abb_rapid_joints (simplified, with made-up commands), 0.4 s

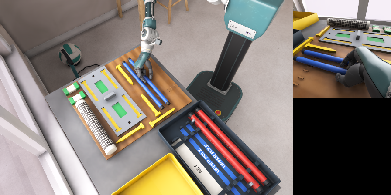R joints 41 86 -69 119 33 -20 97, 492 -256 28, 23 57 -79, 96 -29 7, 10, tips 15 29 124, 15 64 125, 6 43 73, -10 40 66, -21 39 59. Torso joints 597. Base. Camera 1013 168 1005, -38 -32 -87, -60 80 -3
MoveAbsJ [41.4,86.1,-68.6,119.3,33.3,-19.5,96.6], v10, fine, tool0;
g_MoveTo 9.9;
Set_thumb [15.3,28.6,123.9];
Set_index [15.3,64.1,124.7];
Set_middle [6.4,43.1,73.5];
Set_ring [-9.9,40.1,65.5];
Set_little [-21.1,39.0,59.0];
Set_torso [597.0];
Set_base [0.0,0.0,0.0];

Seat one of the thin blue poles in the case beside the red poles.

MoveAbsJ [40.8,85.7,-68.6,118.9,31.9,-19.2,97.6], v20, fine, tool0;
g_MoveTo 13.3;
Set_thumb [15.2,26.8,123.9];
Set_index [15.3,66.6,125.7];
Set_middle [6.4,43.1,74.6];
Set_ring [-10.0,40.2,66.0];
Set_little [-21.4,39.0,60.1];
Set_base [0.0,-0.1,0.0];
